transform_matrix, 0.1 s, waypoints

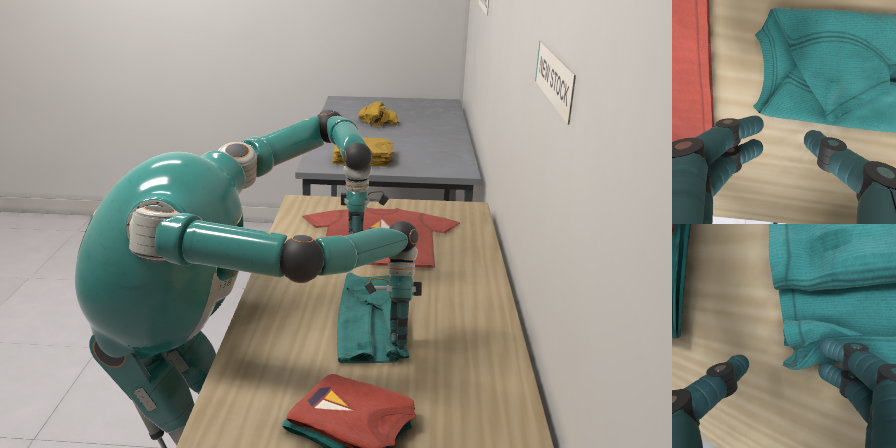R 589 -104 48, 8 -42 -91, -20 88 -43, 60, tips 0 -39 145, 12 38 146, -12 38 146. L 410 231 131, -1 1 -100, 22 -98 -1, 34, tips 0 26 145, 12 -25 146, -12 -26 147. Base. Camera 791 -1546 945, -22 89 -39, 97 24 1
right matrix: -0.977 -0.197 0.085 0.589 -0.215 0.883 -0.417 -0.104 0.007 -0.425 -0.905 0.048; gripper: 0.060; thumb: 0.000 -0.039 0.145; index: 0.012 0.038 0.146; middle: -0.012 0.038 0.146
left matrix: 0.975 0.221 -0.007 0.410 0.221 -0.975 0.010 0.231 -0.004 -0.012 -1.000 0.131; gripper: 0.034; thumb: 0.000 0.026 0.145; index: 0.012 -0.025 0.146; middle: -0.012 -0.026 0.147
base: 0.000 0.000 0.000

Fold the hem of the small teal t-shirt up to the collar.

right matrix: -0.977 -0.197 0.084 0.597 -0.214 0.888 -0.407 -0.119 0.005 -0.416 -0.909 0.048
left matrix: 0.975 0.222 0.000 0.410 0.222 -0.975 0.021 0.231 0.005 -0.020 -1.000 0.131; index: 0.012 -0.026 0.146; middle: -0.012 -0.025 0.147
base: 0.000 0.000 -0.001
